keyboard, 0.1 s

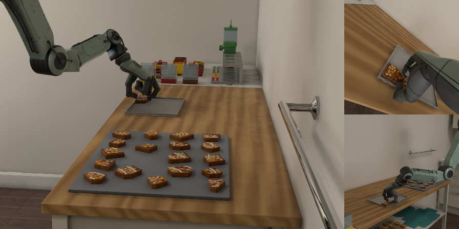R -110 498 2041, 0 100 0, 98 0 -20, 22, tips 23 28 129, 23 84 131, 8 54 76, -13 51 67. Base. Camera 513, 0 26 96, 100 -1 0

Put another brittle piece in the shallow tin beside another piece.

> z2 thumb 1 -6 1 index 0 7 2 ring 0 -1 0
